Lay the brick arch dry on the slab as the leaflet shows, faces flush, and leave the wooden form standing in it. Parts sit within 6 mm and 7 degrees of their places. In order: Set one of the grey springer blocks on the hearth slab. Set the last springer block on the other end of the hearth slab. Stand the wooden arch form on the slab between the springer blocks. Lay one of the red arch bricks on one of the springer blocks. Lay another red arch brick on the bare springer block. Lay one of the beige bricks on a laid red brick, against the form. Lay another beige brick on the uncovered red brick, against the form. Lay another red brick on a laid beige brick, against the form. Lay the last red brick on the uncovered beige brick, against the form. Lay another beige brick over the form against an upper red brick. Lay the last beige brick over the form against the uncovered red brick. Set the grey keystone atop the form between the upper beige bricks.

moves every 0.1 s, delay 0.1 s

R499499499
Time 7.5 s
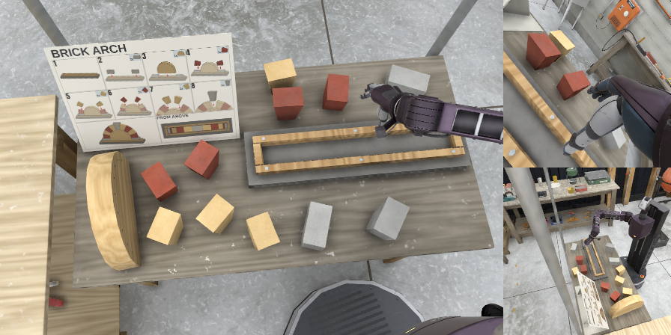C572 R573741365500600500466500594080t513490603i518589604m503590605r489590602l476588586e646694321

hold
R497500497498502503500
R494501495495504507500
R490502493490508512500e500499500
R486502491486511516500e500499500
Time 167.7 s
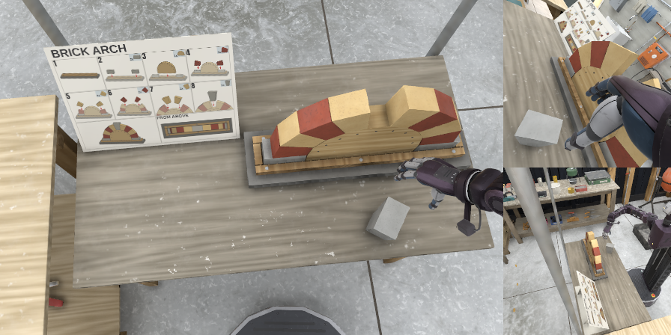C572 R584723310493600497428497569076t512495604i518583606m503583606r489583602l477582589e642686243

R489544480503483496500
R492536486502487497500
R495526491502490498500
R497514496
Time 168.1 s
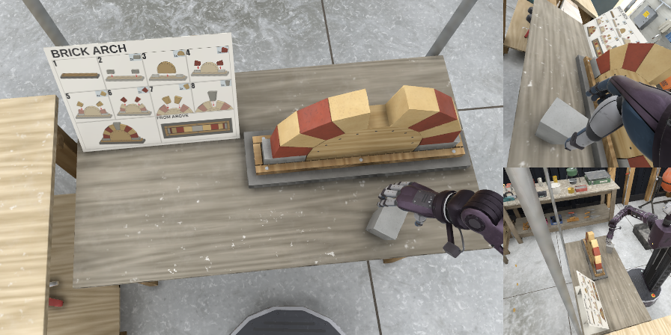C572 R581740303499600500414499552076t512495604i518583606m503583606r489583602l477582589e642690241

R498506498500498499500
hold
hold
hold
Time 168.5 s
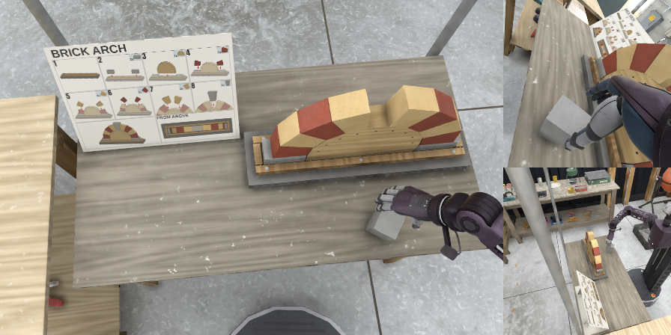C572 R581742303500600500413500549076t512495604i518583606m503583606r489583602l477582589e642692241

hold
R499499500
R500499501
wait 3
R498507499
R498515499501499500500
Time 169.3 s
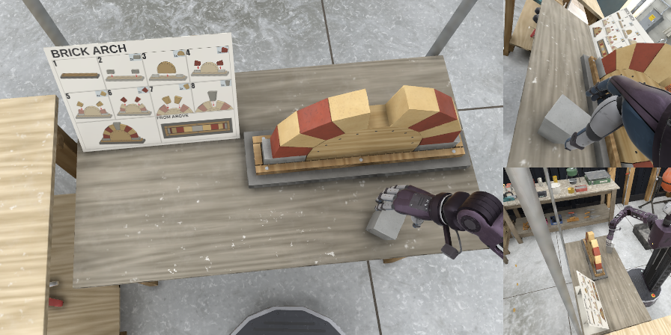C572 R581742303500600500413500549076t512495604i518583606m503583606r489583602l477582589e642691241

R498522499
R498524499t500505500i500496500m500496500r500496500l500498501
R499523499
R499520500500500500500t500502501i500501500m500501500l500499501
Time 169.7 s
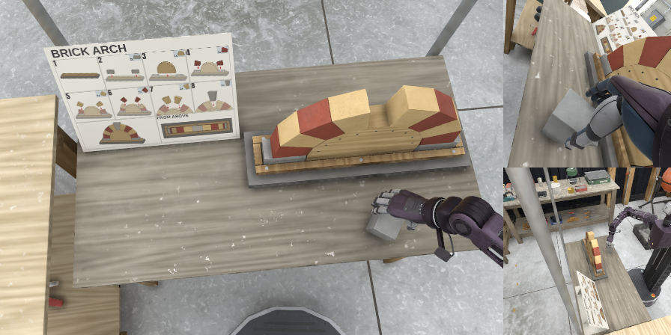C572 R580751303500600501412500548071t513497605i518581606m503582606r489581602l477581589e641694242

R499516499t500512501i500495501m500497500
R499512499t500501500i500500499m500501500
R499506499t501514500i500493501m500496500
R499502500t501526496i499487500m500492499
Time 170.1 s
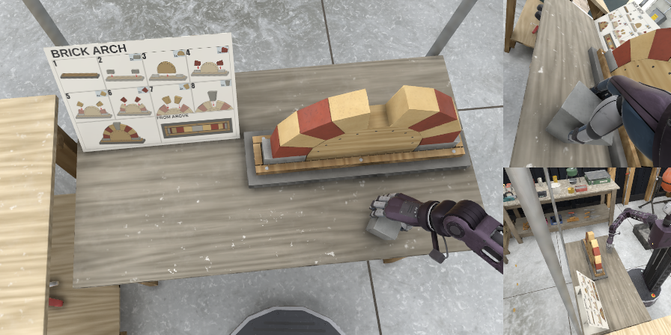C572 R580757303500600500412500548061t513505606i518578606m503580606r489580602l477581590e641697242

Rt502533494i499482500m500489499
Rt500492499i500505499m500496500r500496500l500496502
Rt500503499i500501499m500498500r500492500l500499500
Rt501522495i500491499m500494499l500499500
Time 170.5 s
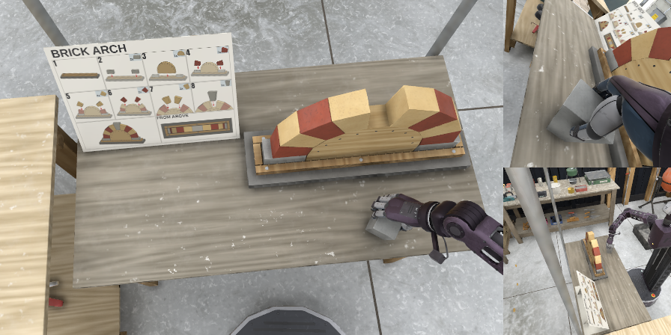C572 R581757303500600500412500548051t513511605i517574606m503574605r489579602l477580590e640697242

Rt503540488i500481499m501489498l500494502
Rt504543485i500480499m501487498r500494499l500493502
Rt504543483i500477497m501483497
Rt503543483i500476496r501493499l501497501
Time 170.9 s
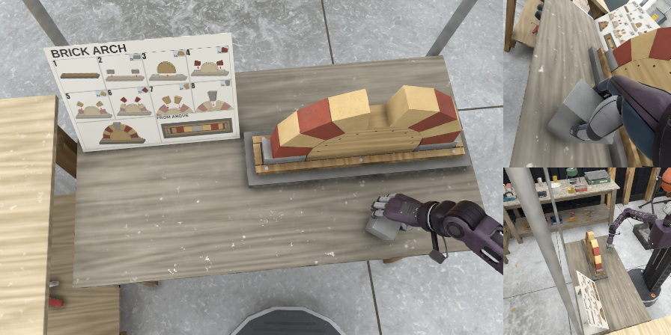C572 R581757303500600501412500548049t515512605i517573606m503573605r489573602l477575591e640697242

Rr501493500
Rt502544482m500484497
hold
R499497499
R499492499
R499482500
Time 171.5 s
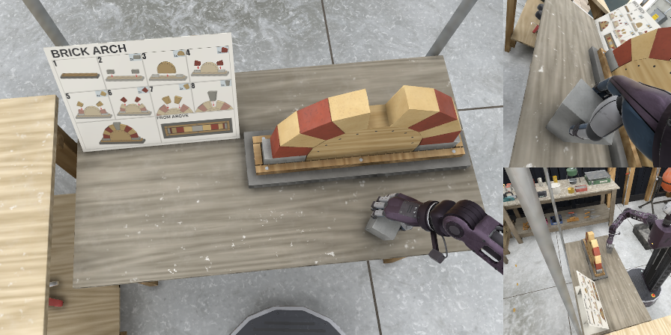C572 R580757303500600500412500548048t515511605i518573606m503572605r490572602l477575592e640697242

R499471500
R498460500500504499500t500544482l500499500
R498449502499510498500
R497442506498515498500e503479502
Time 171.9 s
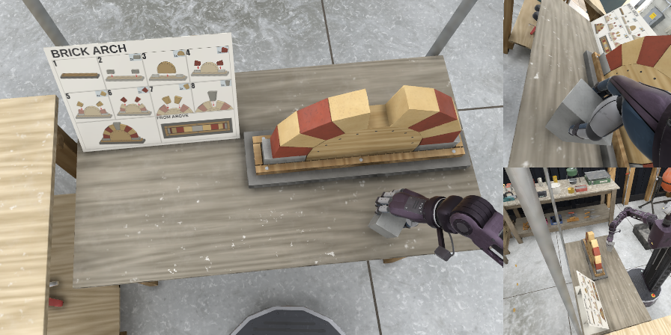C572 R580749303500600500413500550048t516511605i518573606m503572605r490572602l477575592e641694242

R496439509498518498500e501478506
R495439511499519498500e496479513
R495438514499520498500e494480516
R494439517500519498500t499544482l501499500e490479521
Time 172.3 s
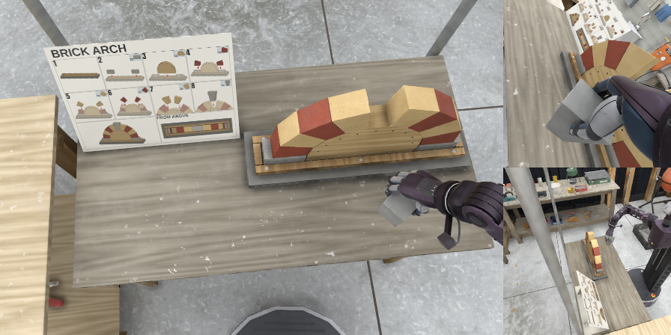C572 R580723307503600497429504570048t515511605i518573606m503572605r490572602l477574592e641686244

R494440519500519498500
R493441521501518499500e486465521
R492442523501518499500e483456520
R490444527502517499500e480452518
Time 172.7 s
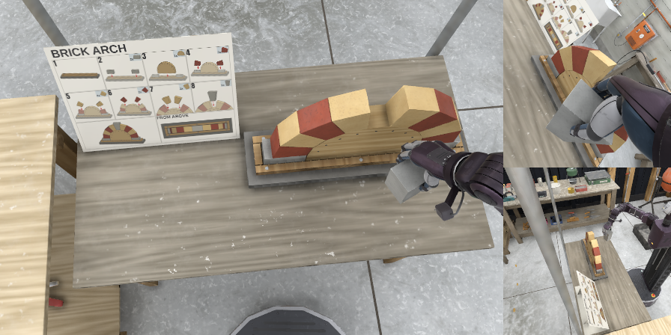C572 R578701315504600496450506586048t514511605i518573606m503572605r490572602l477575591e637676253

R488446530502517500500e475452518
R486450535503517500500e469450517
R485455539503517501500e464453516
R485465543503516501500e461459515
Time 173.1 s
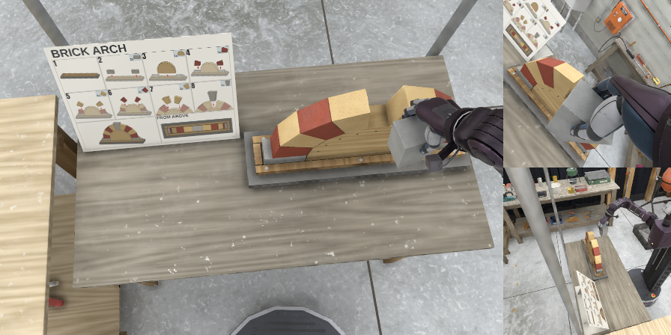C572 R574682329503600496472504596048t513511605i518573606m503572605r490572602l477575591e627657261

R487478546504515502500e461472518
R490494544504511501500e466489520
R493509539e473504521
R495517529e482511516
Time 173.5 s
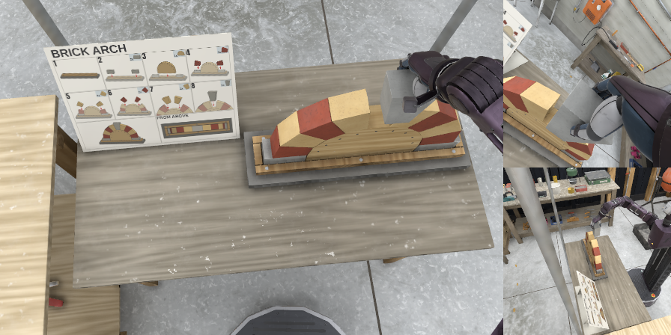C572 R569676346500600499489501599048t513511605i518573606m503572605r490572602l477575591e612646268

R497519518e490512511
R498514507501500500500e497509506
R498506501e500505502
Re500501500
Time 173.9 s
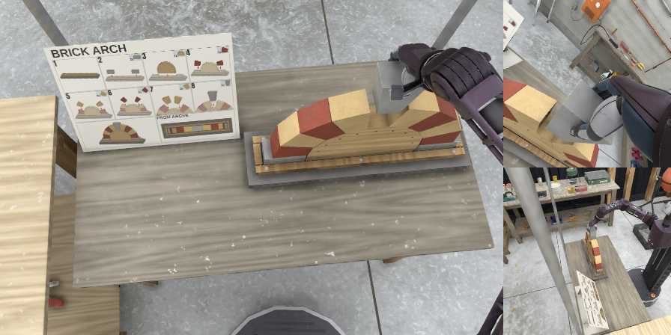C572 R568683354500600499490501599048t513511605i518573606m503572605r490572602l477575591e607650273

hold
Rm501484497l499499500
hold
hold
R499496497
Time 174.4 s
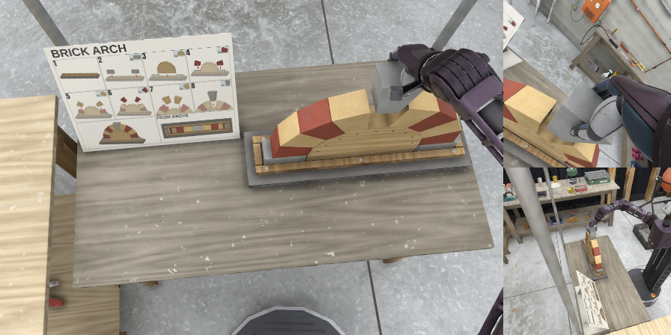C572 R568684354500600500490500599048t513511605i518573606m503573605r490573602l477574591e607650274

R499496496
hold
hold
hold
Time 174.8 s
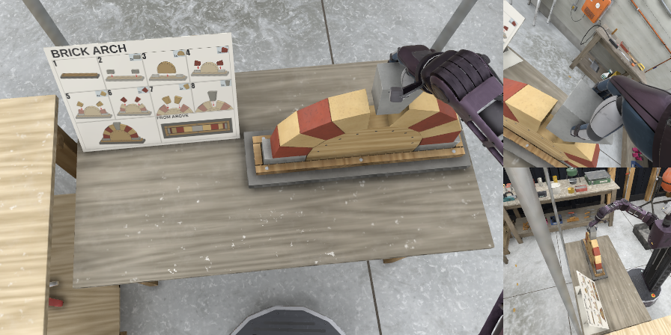C572 R568684353500600500490500599048t513511605i518573606m503573605r490573602l477574591e607650273

R498500498
R498505498501500499500
R498510499
R498513499500500499500
R498516498
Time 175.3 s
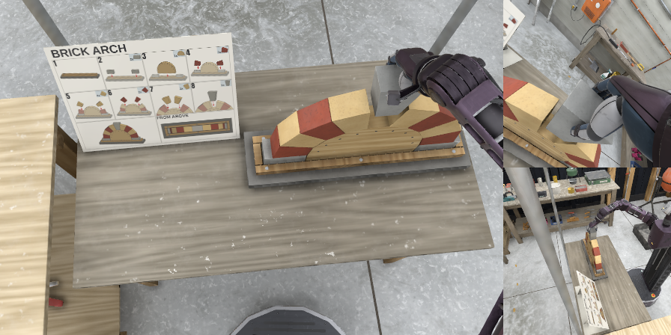C572 R568686353501600500490500599048t513511605i518573606m503573605r490573602l477574591e608651274

R499517498t503544483l500498500
R499516498
R499515498
R498512498
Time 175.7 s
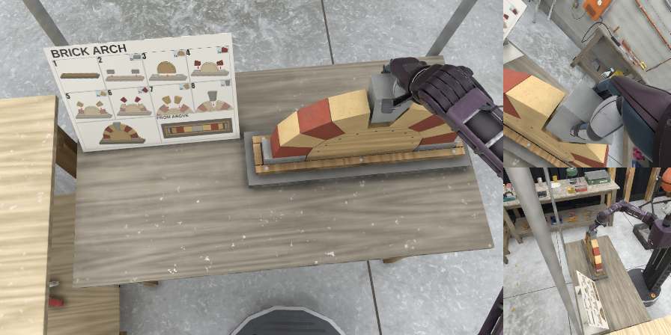C572 R568695353501600500490500599048t513511605i518573606m503573605r490573602l477573591e609655274

R498510498t502544482l500498501e501503500
R498506498e501501499
R499503498e501501500
Rl500499500e501501500
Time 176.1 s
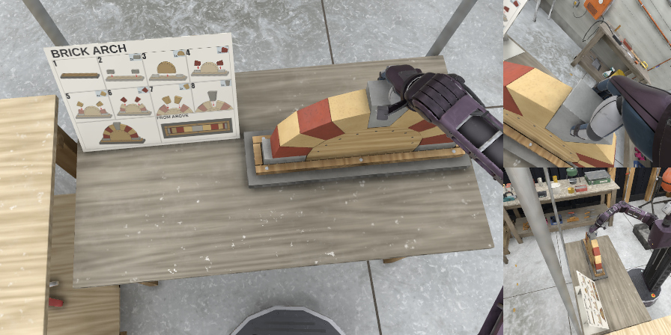C572 R568700353501600500490500599048t513511605i518573606m503573605r490573602l477573591e609657275

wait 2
R499499498t501534490i499482498m501488498r500495500
Rt500512499i500494500m500496500r500498500l500500501
Rt500499500i500501500m500501500r500501500l500501500
Rt500497500i500503500m500503500r500503500l500503500
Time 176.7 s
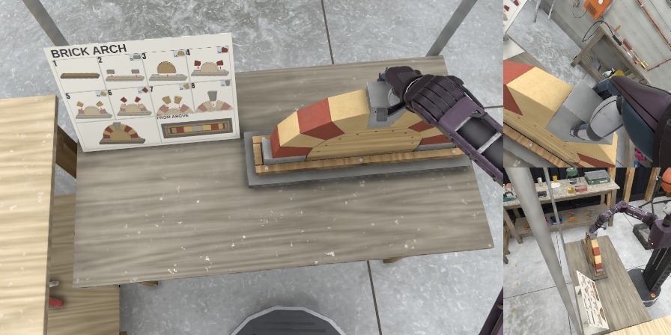C572 R568701353501600500490500599049t513511605i517573605m504573605r489573603l477574591e610657275

Rt500496499i500505500m500505500r500505500l500504499
Rt500484498i500513499m500513499r500512500l500509497
Rt499488499i500510500m500509500r500508500
Rt499494500i500503500m500502500r500502499l501506497
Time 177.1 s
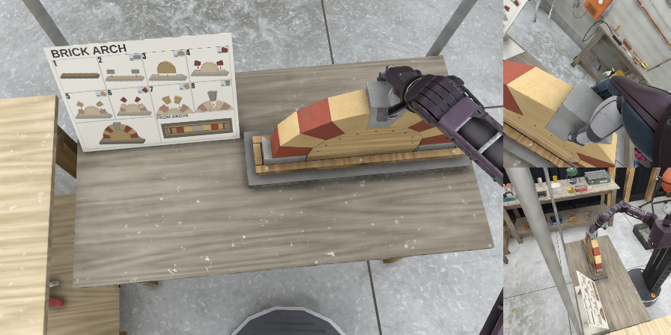C572 R568701353501600500489500599070t513500604i518583605m503582605r489582603l477581590e610657275

R499499499t499494500i500502500m500503500r500503499l500507496
R499493499t500492499i500504499m500505500r500507500
R498484499t500493499m500506500r500506500l499503498
R498475499r500504500
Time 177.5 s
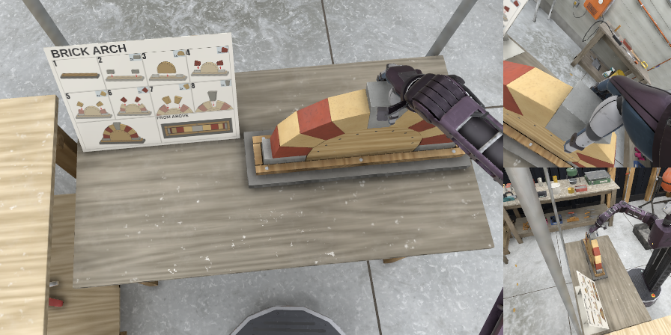C572 R568699353501600500490500599080t512491604i518588604m503588605r489588602l477586586e610657275

R499469498
R501468492
R504468484e506483489
R507469475e514482482
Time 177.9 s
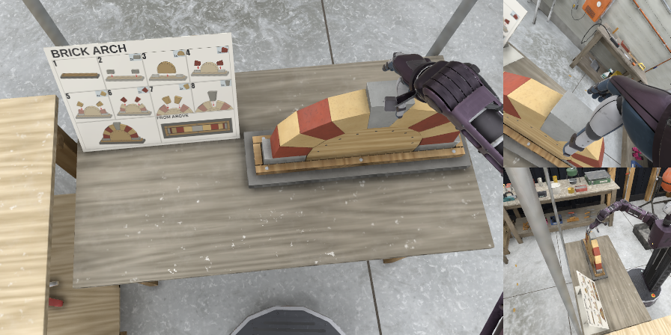C572 R568688352501600500490500599080t512489603i518589604m503589605r489590602l477585587e609653274

R509469468
R509473467
R508477471e516486479
R506482477e511485481
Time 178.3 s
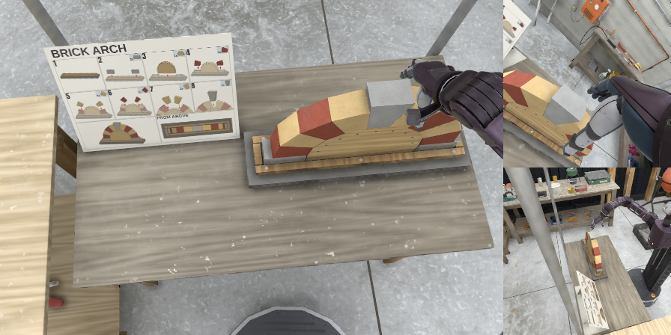C572 R572677340501600501490499599080t512489603i518589604m503589605r489590602l477585587e615646266

R504486482e508488484
R502493489
hold
hold
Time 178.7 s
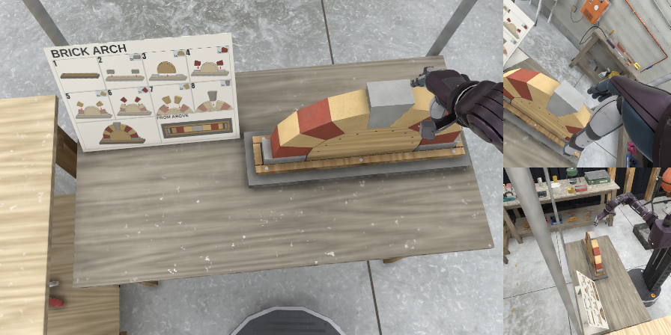C572 R574672334501600500490500599080t512489603i518589604m503589605r489590602l477585587e619642260

hold
hold
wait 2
R499499500
hold
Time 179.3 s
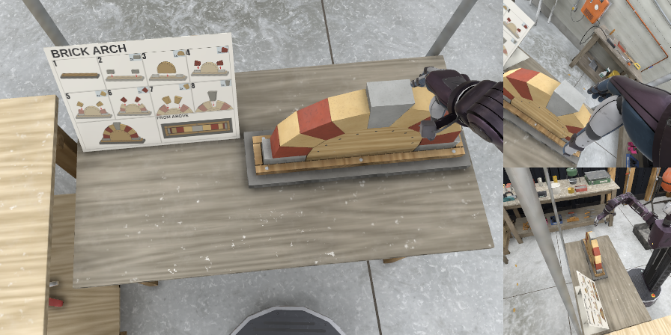C572 R574672334501600500490500599080t512489603i518589604m503589605r489590602l477585587e619642260

hold
hold
hold
hold
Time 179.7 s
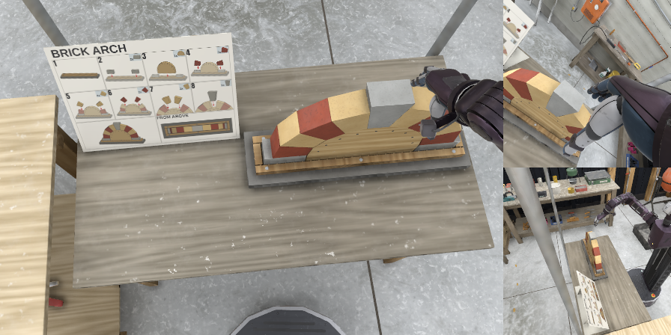C572 R574672334501600500490500599080t512489603i518589604m503589605r489590602l477585587e619642260

hold
hold
hold
hold
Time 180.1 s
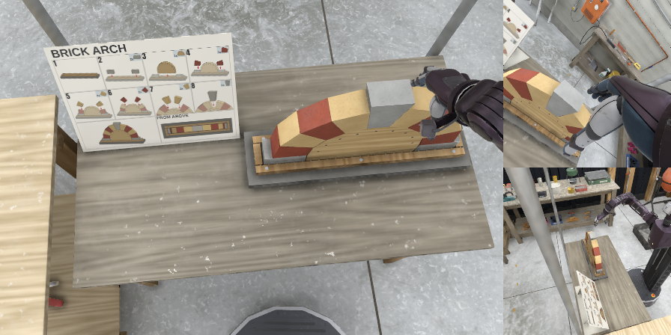C572 R574672334501600500490500599080t512489603i518589604m503589605r489590602l477585587e619642260

done
